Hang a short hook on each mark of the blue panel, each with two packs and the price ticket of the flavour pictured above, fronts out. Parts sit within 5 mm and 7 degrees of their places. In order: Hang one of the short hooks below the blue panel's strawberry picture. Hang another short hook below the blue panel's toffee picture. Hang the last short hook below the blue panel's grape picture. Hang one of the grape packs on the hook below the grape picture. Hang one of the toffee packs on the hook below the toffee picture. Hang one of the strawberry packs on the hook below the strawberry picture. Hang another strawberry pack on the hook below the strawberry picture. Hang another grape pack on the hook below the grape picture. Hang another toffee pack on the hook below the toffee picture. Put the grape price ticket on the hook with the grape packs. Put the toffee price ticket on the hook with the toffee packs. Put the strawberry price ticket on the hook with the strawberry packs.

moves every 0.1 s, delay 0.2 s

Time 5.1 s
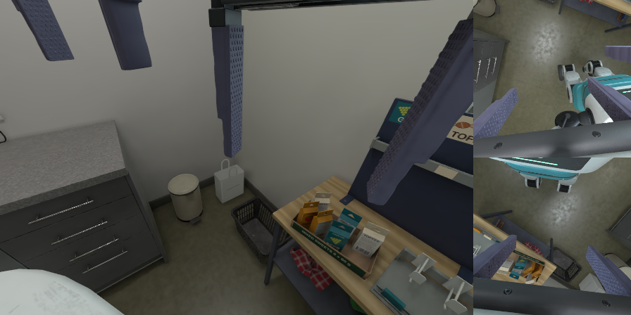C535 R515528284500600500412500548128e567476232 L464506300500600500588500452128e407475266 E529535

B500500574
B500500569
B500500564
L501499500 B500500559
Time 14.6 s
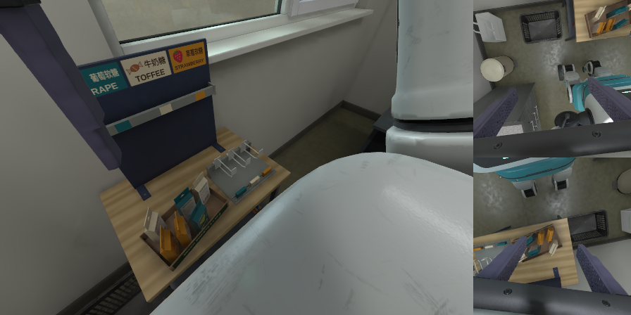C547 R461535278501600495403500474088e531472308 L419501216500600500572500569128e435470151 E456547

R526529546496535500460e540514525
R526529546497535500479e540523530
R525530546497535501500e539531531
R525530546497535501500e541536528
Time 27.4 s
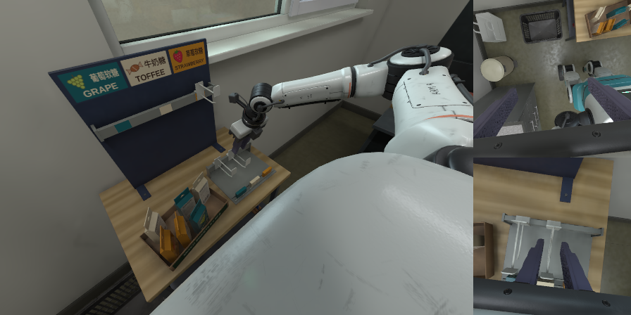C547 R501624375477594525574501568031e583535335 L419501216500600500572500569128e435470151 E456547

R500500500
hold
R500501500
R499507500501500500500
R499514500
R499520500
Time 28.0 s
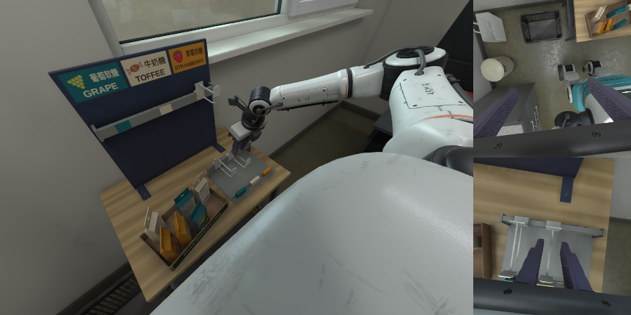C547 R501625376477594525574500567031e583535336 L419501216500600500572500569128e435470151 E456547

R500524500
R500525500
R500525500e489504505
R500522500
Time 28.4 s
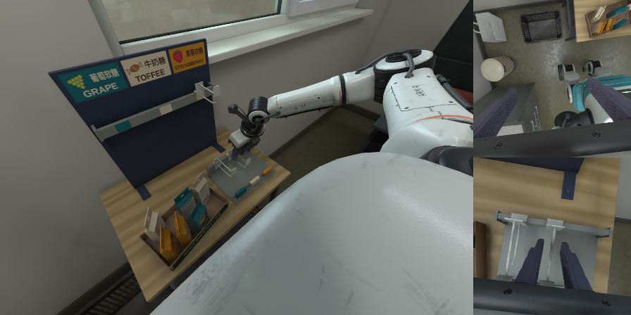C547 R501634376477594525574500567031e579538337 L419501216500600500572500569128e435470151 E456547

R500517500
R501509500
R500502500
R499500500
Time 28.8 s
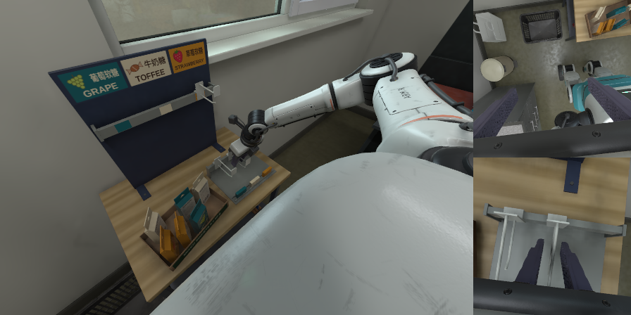C547 R501643376477594525574500567031e576539338 L419501216500600500572500569128e435470151 E456547

R499500500500500500469
hold
hold
hold
hold
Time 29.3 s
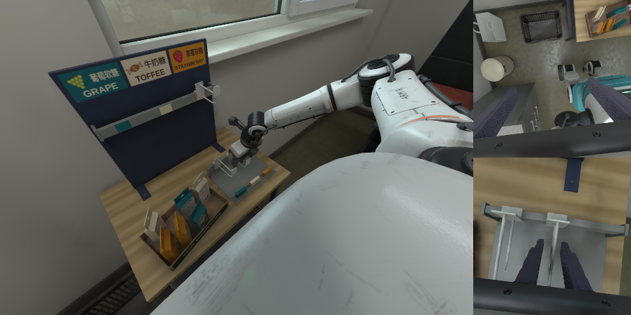C547 R501643376477594526574500567031e576539338 L419501216500600500572500569128e435469151 E456547

hold
hold
hold
R500493500
R501487500
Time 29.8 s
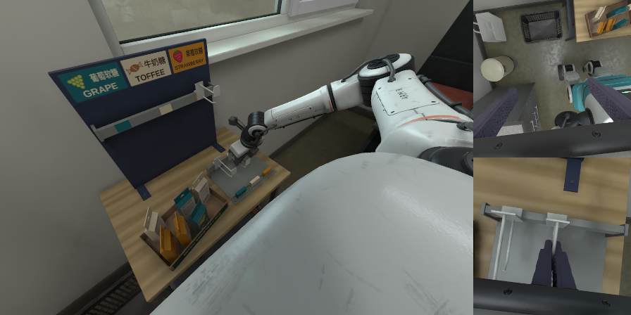C547 R501643376477594526574500567004e576539338 L419501216500600500572500569128e435469151 E456547

R501482499
R501479499500501500500
R500476500
R499471500
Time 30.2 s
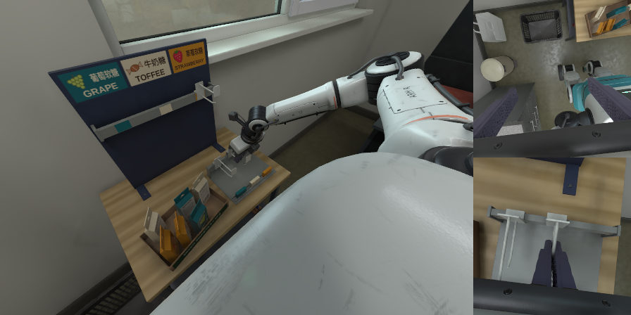C547 R501636375477594526574500567004e579537337 L419501216500600500572500569128e435469151 E456547

R496461498
R491453496
R480452491e494485502
R470455486499499499500
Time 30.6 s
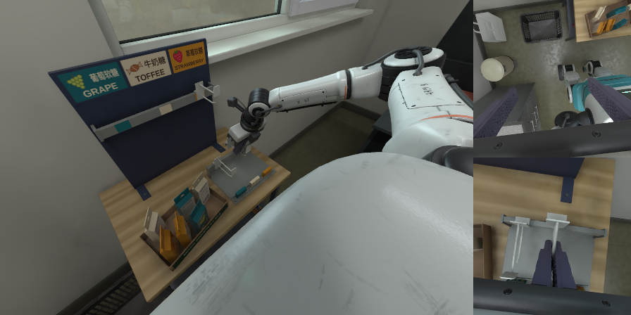C547 R499620375477594526574500567004e583534335 L419501216500600500572500569128e435469151 E456547

R463457484
R460458482
R460458481
R460457482499500500500
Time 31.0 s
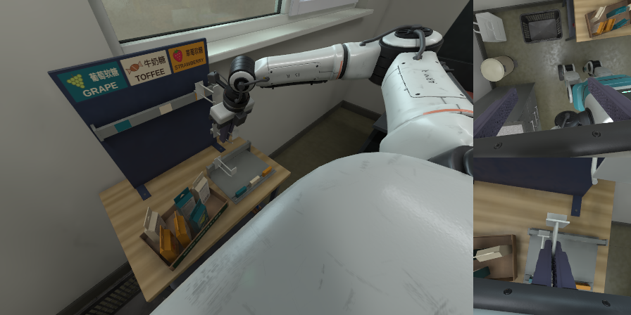C547 R484600368478594525574500567004e573526339 L419500216500600500572500569128e435469152 E456547

R460458483
R459460486e461476502
R460465496500500500500
R464471508
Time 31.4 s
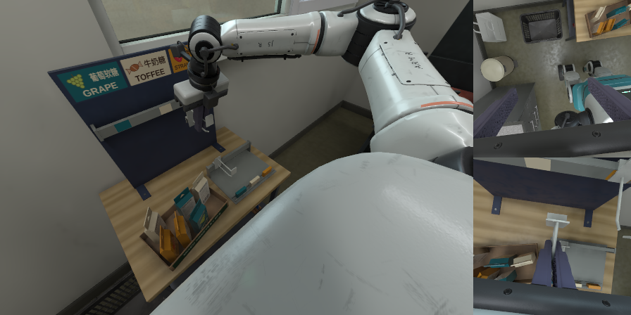C547 R467582360478595524574500567004e556517341 L419501216500600500572500569128e435469151 E456547

R473482513
R483490513
R493496508
hold
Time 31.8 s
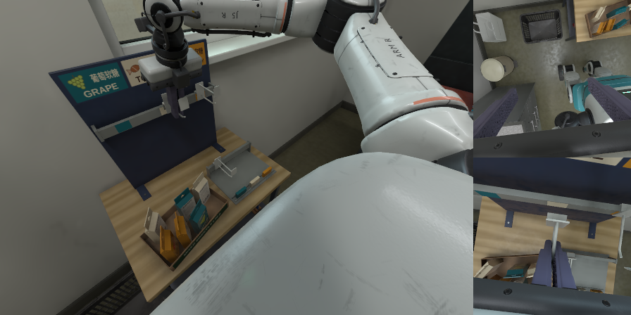C547 R455574364479595523574500567004e544514341 L419501216500600500572500569128e435470151 E456547

hold
hold
R496501506
R491501511500499500500
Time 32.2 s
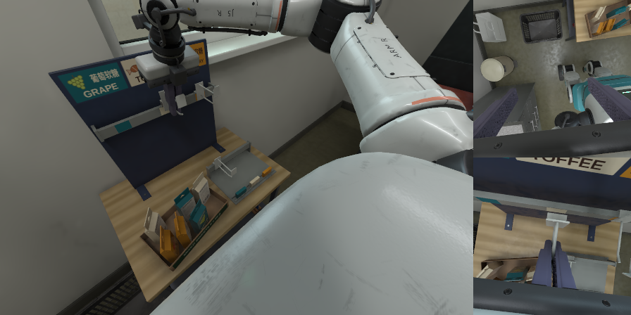C547 R454574365478595524574500567004e543514341 L419501216500600500572500569128e435470151 E456547

R488502513
R488503513
R492505509
R496508504
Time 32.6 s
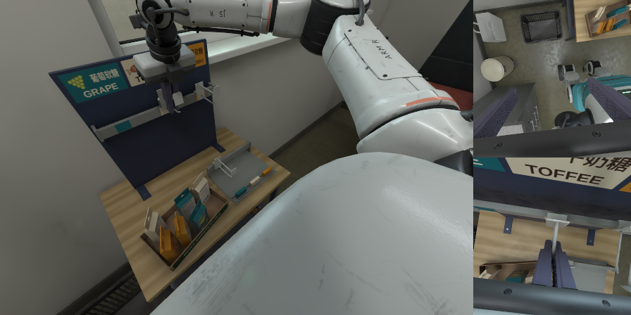C547 R450575370478595523573500568004e538515340 L419501216500600500572500569128e435470151 E456547

R499511501
R500511500
R500509500
R500508500
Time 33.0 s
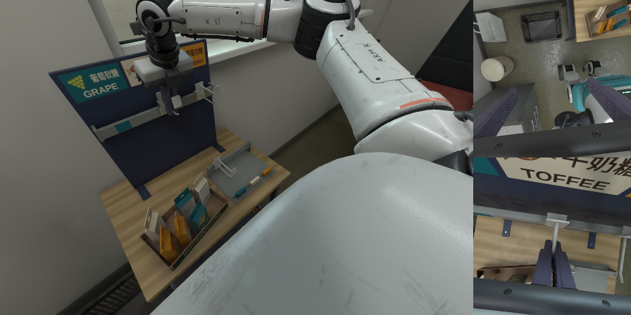C547 R449579371478595524573500568004e537517341 L419501216500600500572500569128e435470151 E456547

R500505500
hold
R500500500
hold
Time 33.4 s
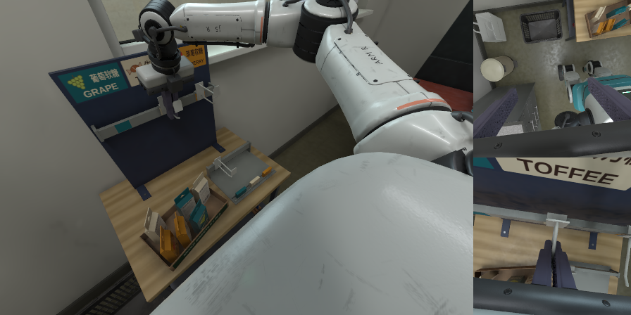C547 R448581371478595524573500568004e537518341 L419501216500600500572500569128e435470151 E456547

R500500500500500500527
hold
hold
hold
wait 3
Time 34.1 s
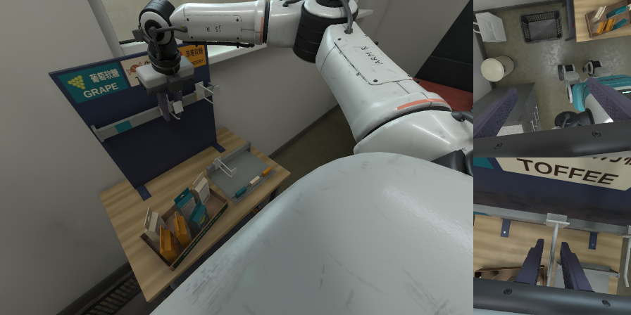C547 R448581371478595524573500568031e537518341 L419501216500600500572500569128e435470151 E456547

hold
R501491500
R501481499
R501468498
R502459497
R506458493e504480494
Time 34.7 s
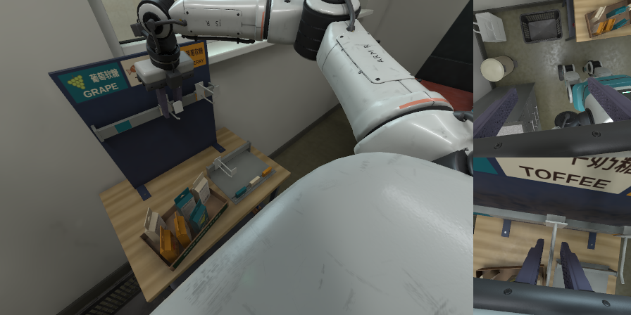C547 R449576371478595524573500568031e537515340 L419501216500600500572500569128e435470151 E456547

R511465488
R521479478
R531493469
R540508465
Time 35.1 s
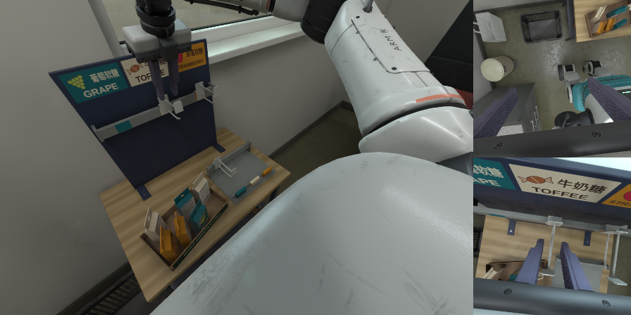C547 R453559367478595524573500568031e542508339 L419501216500600500572500569128e435470151 E456547

R544521468
R542537480
R538550493e540523499
R535557500500500500500e537525497
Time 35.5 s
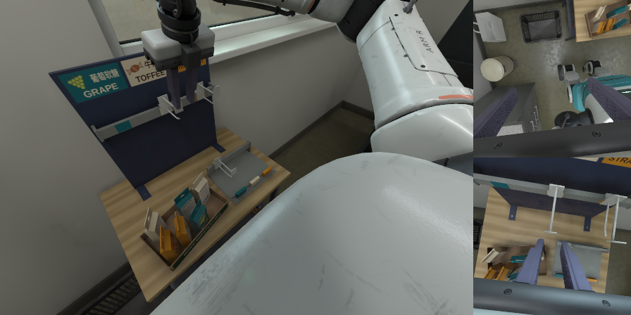C547 R470564353477594525573500568031e561513339 L419501216500600500572500569128e435470151 E456547

R533556502
R532556503
R531556504500501500500
R522556508
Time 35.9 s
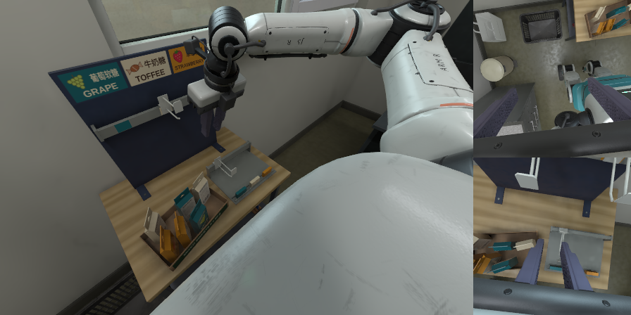C547 R485588353477594525573500568031e577524337 L419501216500600500572500569128e435470151 E456547

R511554512
R498550516e488508506
R489543518e478505510
R487532516e478505509
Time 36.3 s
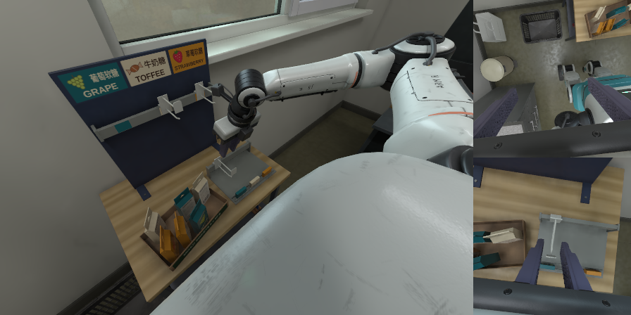C547 R492612357477594525574500567031e579532337 L419501216500600500572500569128e435470151 E456547

R490521511e485504506
R495509505
hold
hold
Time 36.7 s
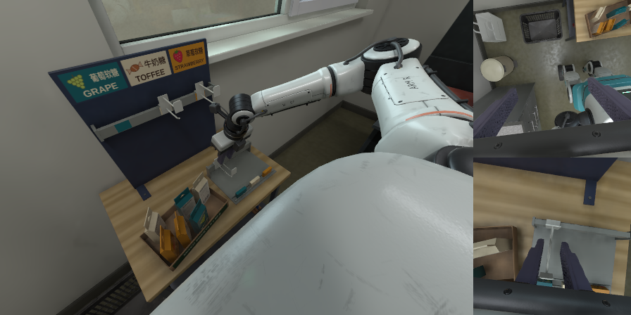C547 R488625363478594525574500567031e572533340 L419501216500600500572500569128e435469151 E456547

hold
R499507500
R499514500
R499521500
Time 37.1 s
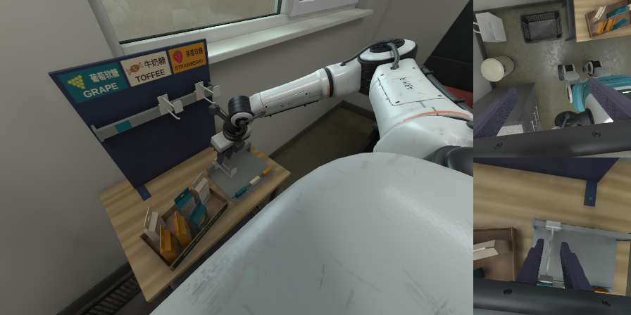C547 R487625363477594525574500567031e572534340 L419501216500600500572500569128e435470151 E456547

R499524500500500501500
R500526500
R500525500
R500521500
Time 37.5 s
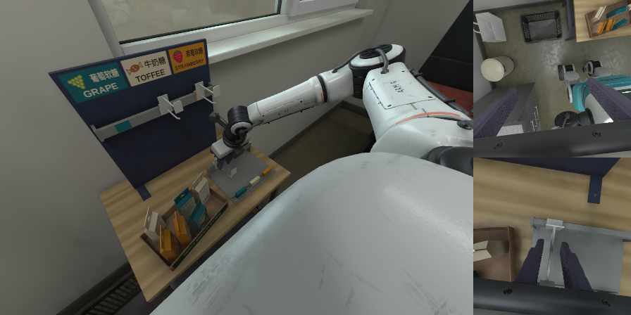C547 R487635363477594525574500567031e569537341 L419501216500600500572500569128e435470151 E456547

R500516500
R500509500
hold
R500500500
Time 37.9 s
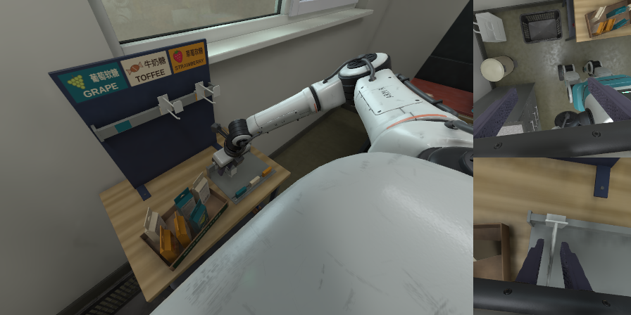C547 R487643363477594525574500567031e567540341 L419501216500600500572500569128e435470151 E456547

R500500500500500500469
hold
hold
hold
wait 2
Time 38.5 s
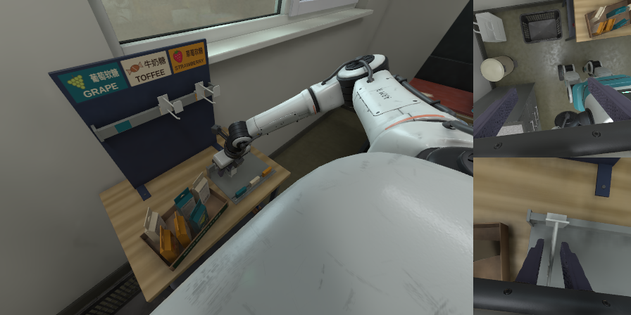C547 R487643363477594525574500567011e567540341 L419501216500600500572500569128e435470151 E456547

hold
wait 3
R500493500e502494500
R501486500e502490500
R501481499e505490499
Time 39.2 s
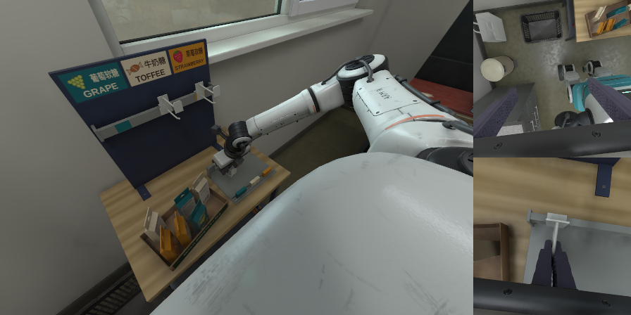C547 R487642363477594525574500567004e567540341 L419501216500600500572500569128e435470151 E456547

R500480499e507494498
R500475500
R499469499
R495460495
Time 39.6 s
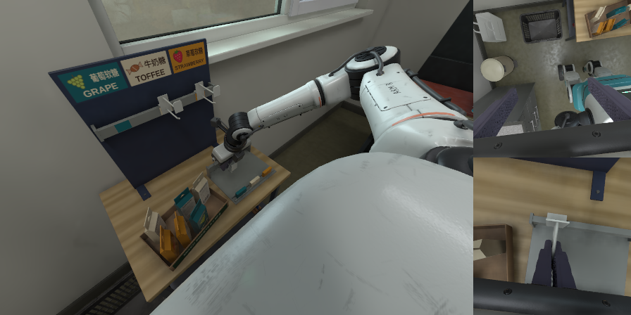C547 R487633363477594525574500567004e570536341 L419501216500600500572500569128e435470151 E456547

R490453491
R481454481500500499500e490481502
R472460472
R466463467
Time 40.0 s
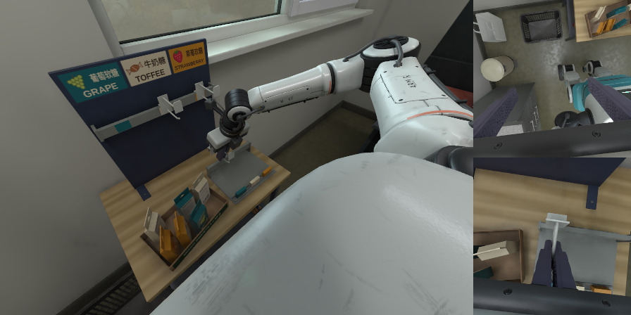C547 R483614359477594525574500567004e571530340 L419501216500600500572500569128e435469151 E456547

R465464465
R465464465499499500500
R464464465
R463464465e457474496
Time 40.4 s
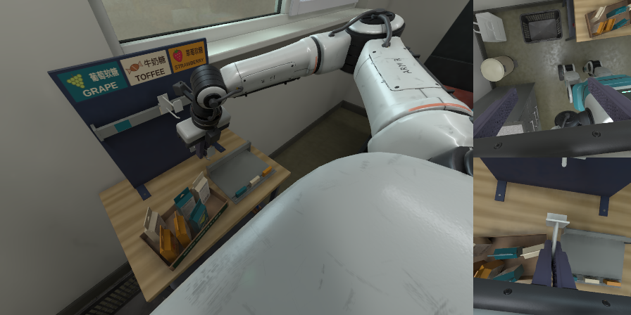C547 R468598344477594525574500568004e556522342 L419500216500600500572500569128e435469152 E456547

R464464466499500499500e456474493
R463464470e457478490
R461468478
R461476498
